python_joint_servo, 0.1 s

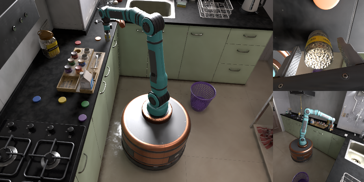R joints -50 8 101 0 71 121, 485 505 865, 0 0 -100, 95 32 0, 73. Base. Camera -1121 21 1953, 68 9 -73, 15 -99 2
arm.servo_j([-0.874, 0.132, 1.764, -0.003, 1.245, 2.115])
arm.gripper.move(0.073)
base.move(0.000, 0.000, 0.000)

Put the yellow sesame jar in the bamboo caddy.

arm.servo_j([-0.874, 0.133, 1.763, -0.002, 1.247, 2.115])
arm.gripper.move(0.048)
